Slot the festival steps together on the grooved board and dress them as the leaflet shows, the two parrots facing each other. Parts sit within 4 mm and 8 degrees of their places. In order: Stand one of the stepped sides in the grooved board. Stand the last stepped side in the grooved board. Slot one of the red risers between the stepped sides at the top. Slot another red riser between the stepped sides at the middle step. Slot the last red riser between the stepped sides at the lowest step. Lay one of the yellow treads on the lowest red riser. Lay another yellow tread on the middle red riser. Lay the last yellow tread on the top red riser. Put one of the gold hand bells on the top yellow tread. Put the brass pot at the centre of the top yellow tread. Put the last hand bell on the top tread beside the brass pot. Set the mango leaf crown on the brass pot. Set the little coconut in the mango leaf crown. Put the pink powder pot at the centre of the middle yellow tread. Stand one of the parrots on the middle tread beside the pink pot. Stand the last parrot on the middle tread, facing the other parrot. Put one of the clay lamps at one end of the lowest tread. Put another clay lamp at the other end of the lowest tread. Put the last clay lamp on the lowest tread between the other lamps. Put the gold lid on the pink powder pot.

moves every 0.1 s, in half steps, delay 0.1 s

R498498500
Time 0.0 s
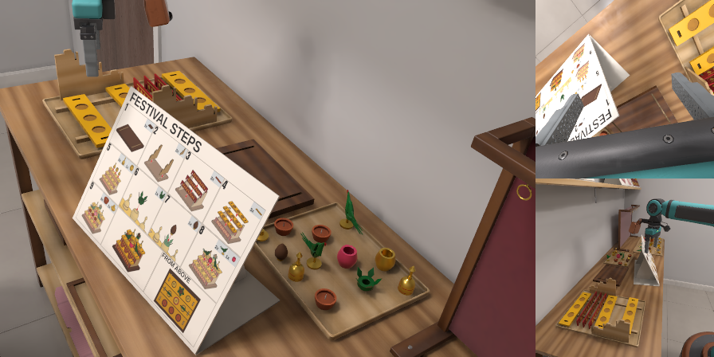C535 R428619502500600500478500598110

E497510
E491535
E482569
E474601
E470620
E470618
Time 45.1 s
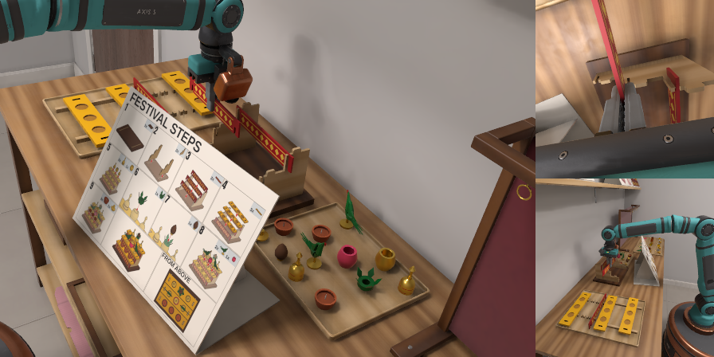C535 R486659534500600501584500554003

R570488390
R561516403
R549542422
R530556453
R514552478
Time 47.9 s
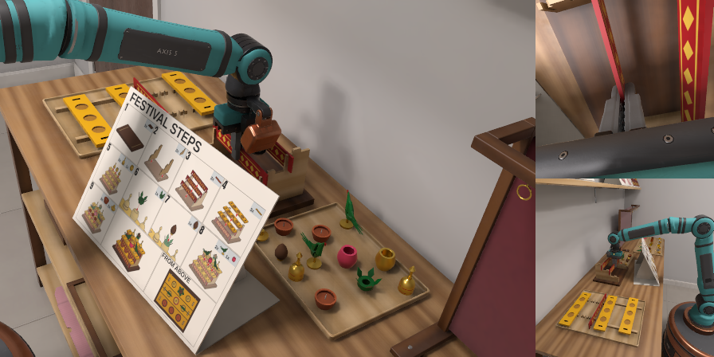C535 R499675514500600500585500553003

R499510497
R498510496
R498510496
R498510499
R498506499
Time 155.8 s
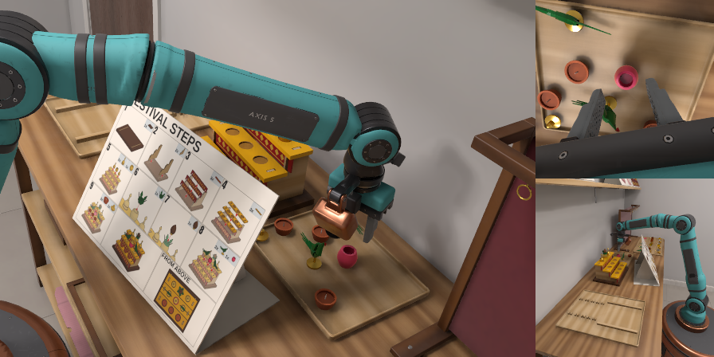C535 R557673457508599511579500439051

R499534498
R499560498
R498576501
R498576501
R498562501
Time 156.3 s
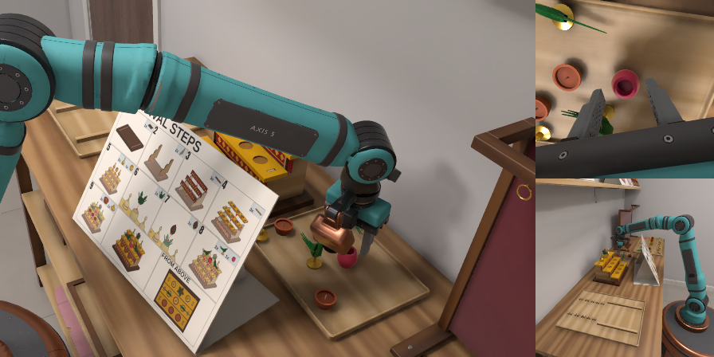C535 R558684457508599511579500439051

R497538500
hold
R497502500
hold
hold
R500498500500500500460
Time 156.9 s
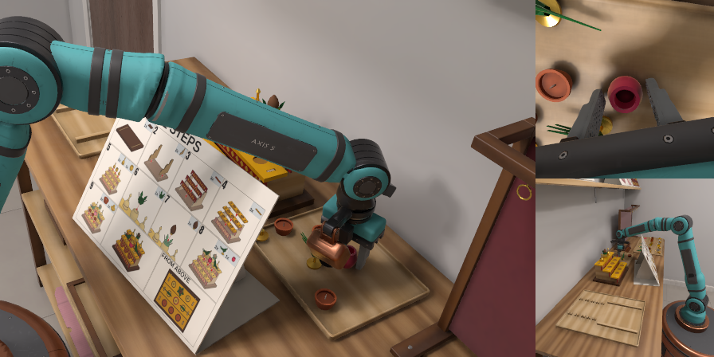C535 R557691457508599511579500439051

R500496500500500500460
R497496500500500500461
R497496500
R497482500
R500456500
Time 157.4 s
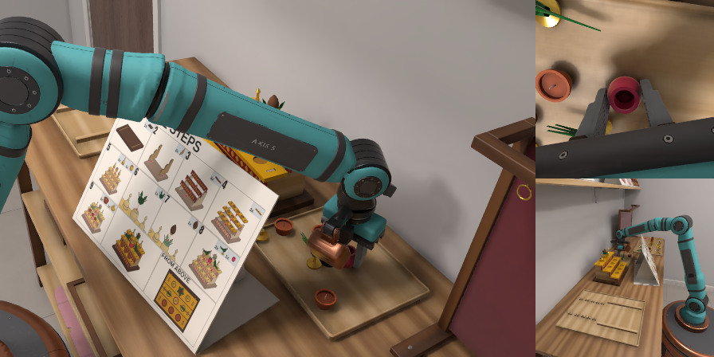C535 R557691457508599511579500439038

R497420502
R492390506
R483378518
R468380534
R450396556
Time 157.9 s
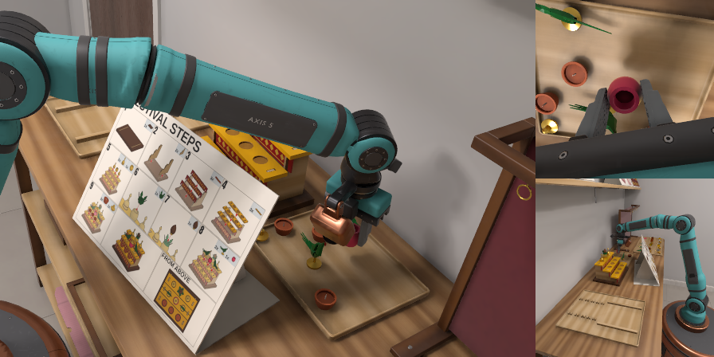C535 R557674458508599511579500439038

R432416575
R419438588
R412454595
R410460597
R412464598
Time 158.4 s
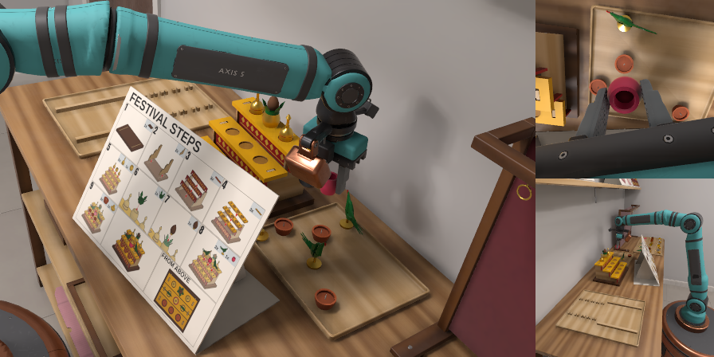C535 R541656476508599510579500439038

R410464597
R412464598
R410464597
R410464597
R410472597
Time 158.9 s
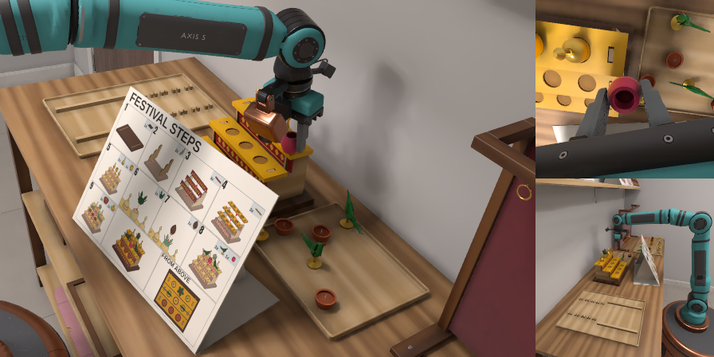C535 R521649497508599510579500439038

R412486598
R422518585
R440556566
R462576539501502502500
R480572520
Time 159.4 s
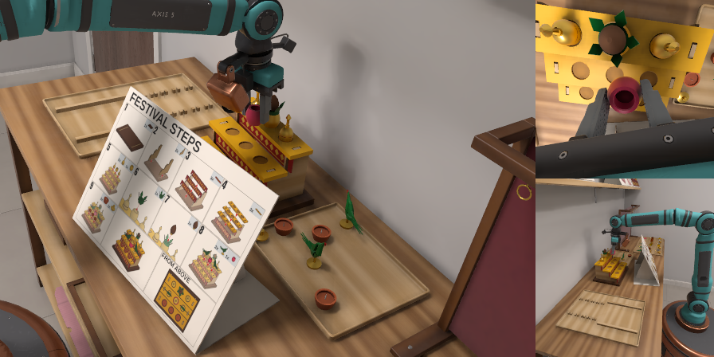C535 R506650515508599510579499439038

R492548506
R497524500
hold
hold
hold
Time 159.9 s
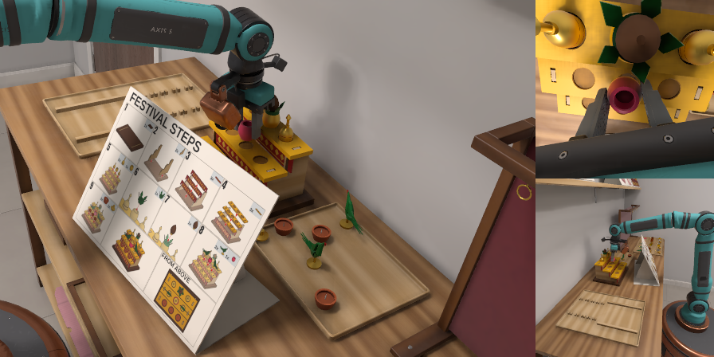C535 R503660518508599510579500438038

hold
hold
R499496496
hold
hold
R499498496
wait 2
R499496498
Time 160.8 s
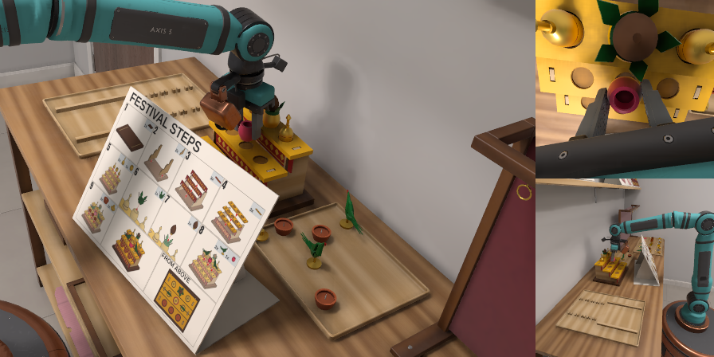C535 R503660517508599510579500438038

R499504498
R499518498
R499528498499500498500
R499528498
R499520498
hold
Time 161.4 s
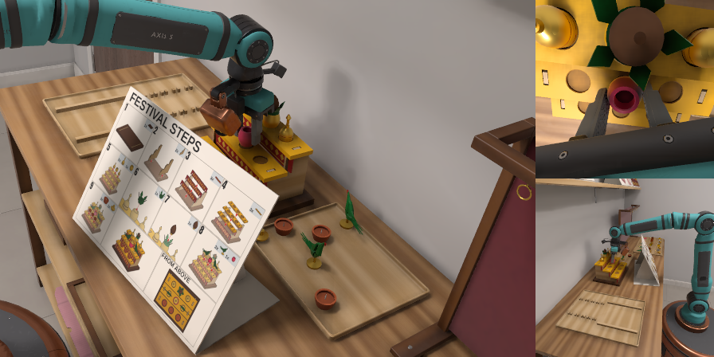C535 R504664517508599510579500438038

hold
hold
R498498497500500500510
R498498497500500500508
hold
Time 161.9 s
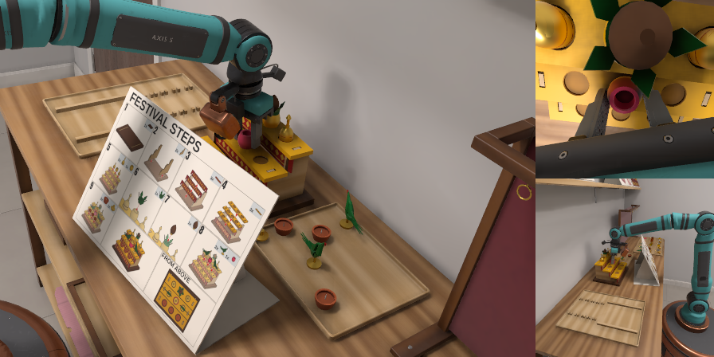C535 R503666517508599510579499438048

R499496498
R499492498
R499472498
R499444498
R499410498
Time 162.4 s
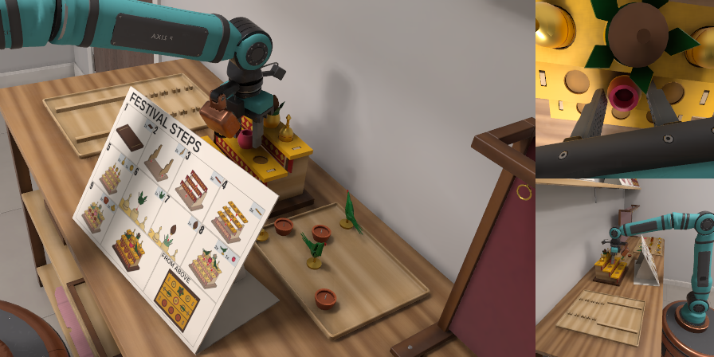C535 R503664517508599510579499438046

R502386496
R513378490500492500500
R531384481497484500500
R562424465494468499500
R589466453493454500500
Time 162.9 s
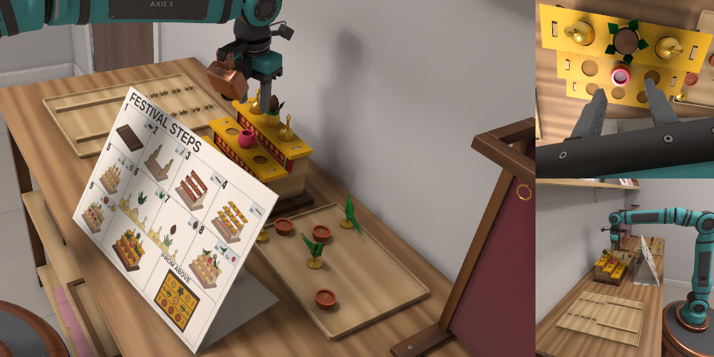C535 R506640515508599509582499443046

R604510444491446501500
R609532440491444500500
R605542441491444500500
R604546441492444501500
R605548443492444500500
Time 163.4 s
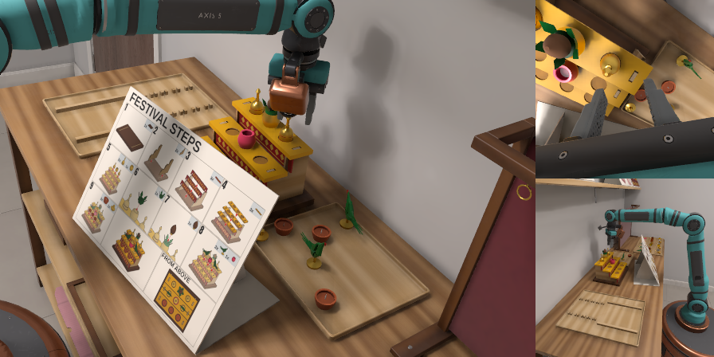C535 R531645503504600505599497484046

R606548443492446501500
R604548442494446500500
R601548443494446502500
R591556448494452501500
R575562459496460501500
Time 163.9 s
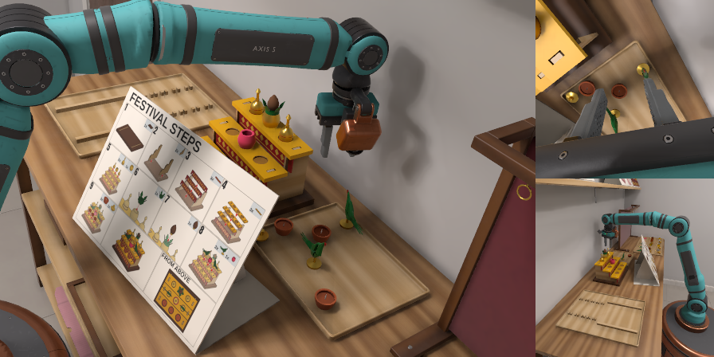C535 R554656491500600502597499525046

R546560473496474501500
R522548484498486499500
R507526494
R501512498
hold
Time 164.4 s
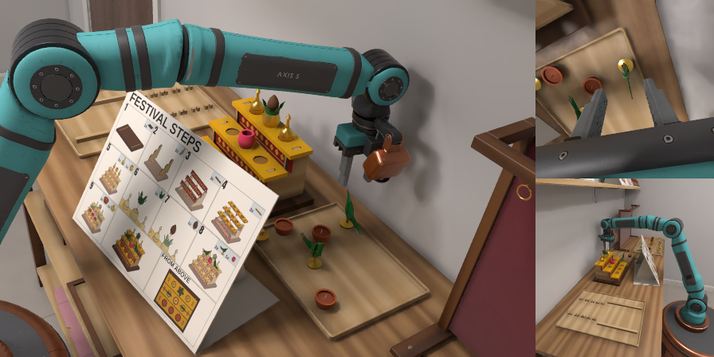C535 R560665487500600500593500537046

hold
hold
R498522499500500500479
R498546499
R498572499
R498578499
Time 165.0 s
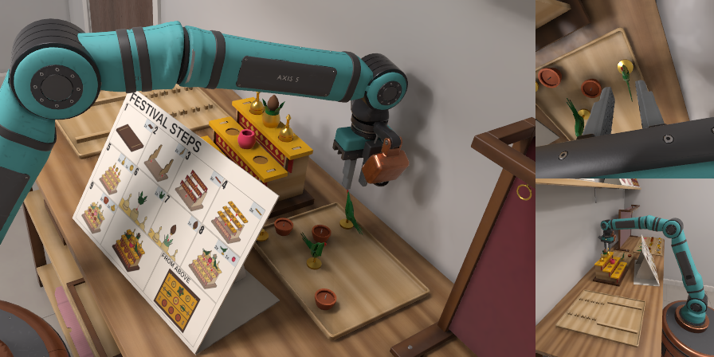C535 R560669487500600500593500537025

R498568499
R498550499
R498526499
hold
hold
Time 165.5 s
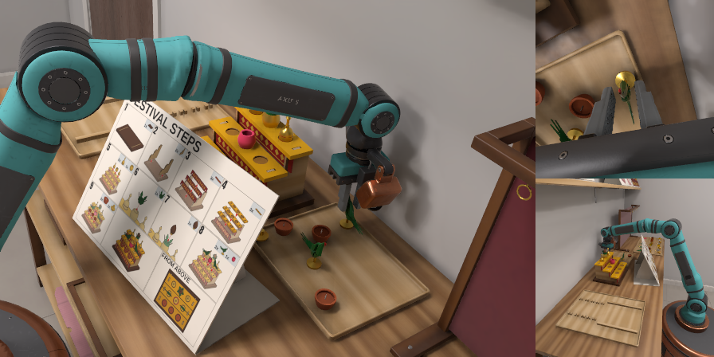C535 R560683487500600500593500537025

hold
R499496497500500500474
hold
hold
hold
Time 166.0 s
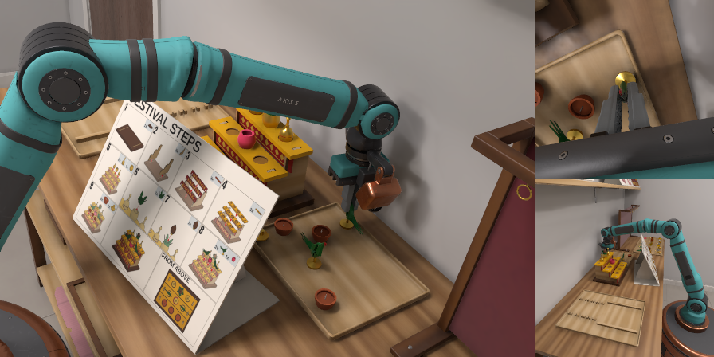C535 R560683487500600500593500537009

R498492499
R496468499
R496438500
R488400502
R478380506501498498500
R456376515500496500500
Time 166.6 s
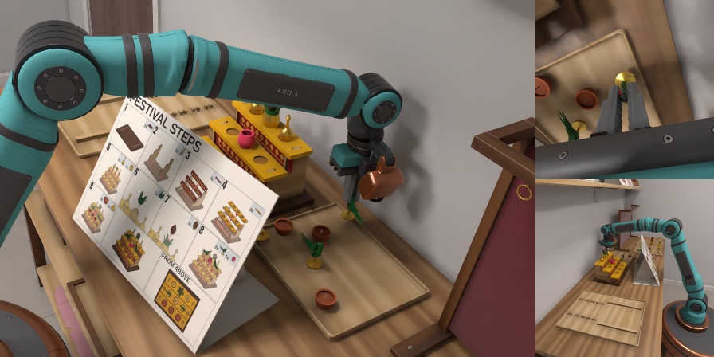C535 R560675487500600500593500537009

R434382521500494500500
R412396531500490500500
R398410536500488500500
R390420537502488501500
R388424539502488501500
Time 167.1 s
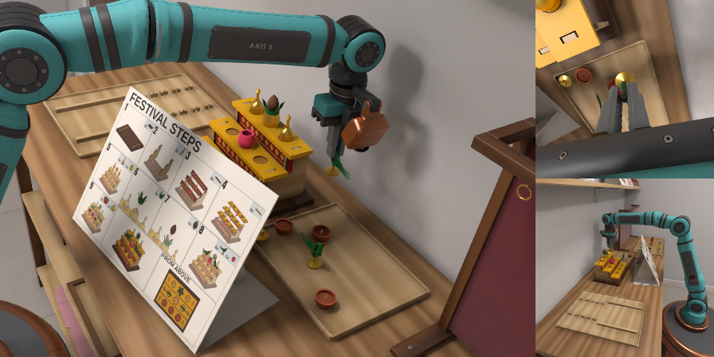C535 R546651492501600500591500542009

R387426537502488501500
R386432539500488500500
R387462538499488502500
R393498537499488502500
R422552527
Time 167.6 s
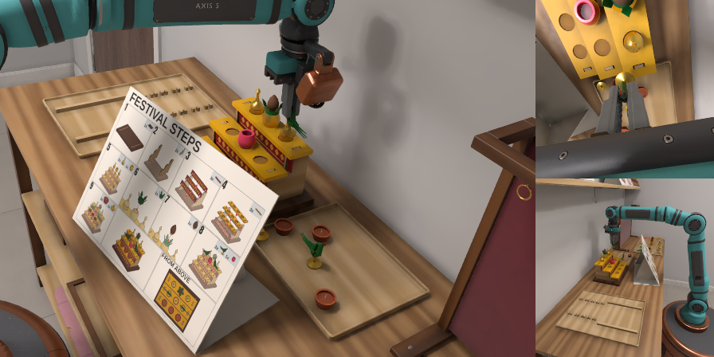C535 R521636501501600500587499550009

R455584513502496501500
R483590504502498501500
R496568500
R498534499
R498512496
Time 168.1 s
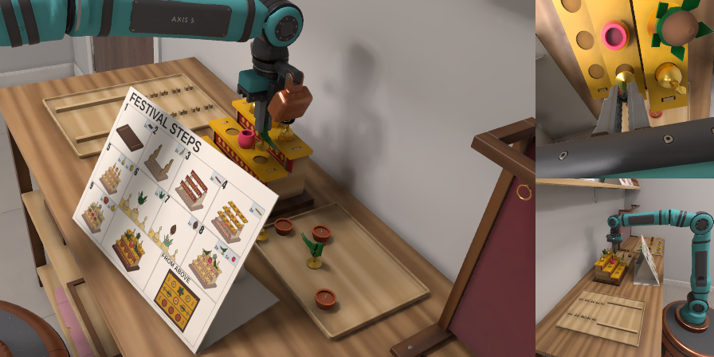C535 R511652505500600500585500553009

hold
hold
hold
R498512499
R498524499
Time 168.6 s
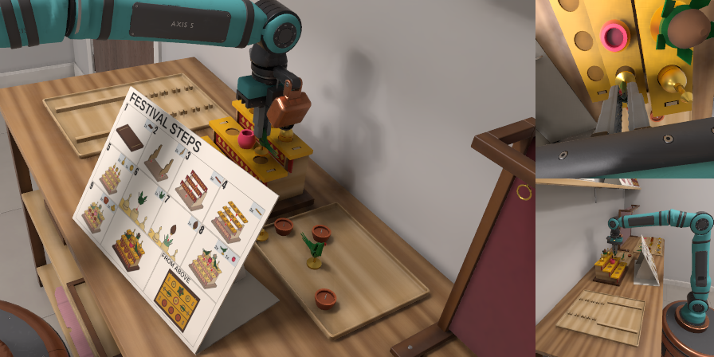C535 R511653505500600500585500553009

R498532499
R499524497
R499512497
R499504497
hold
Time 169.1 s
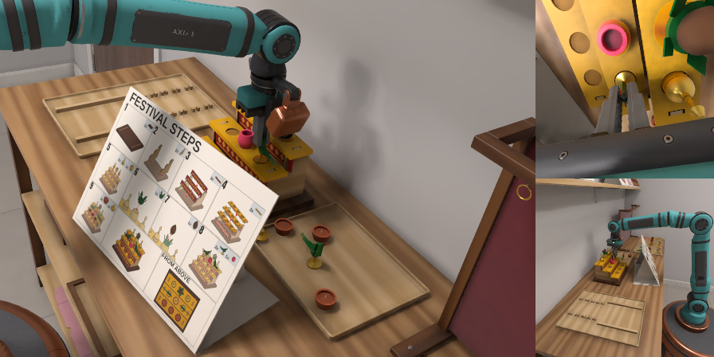C535 R511658505500600500585500553009

R498498499
hold
hold
hold
R498498499500500500517
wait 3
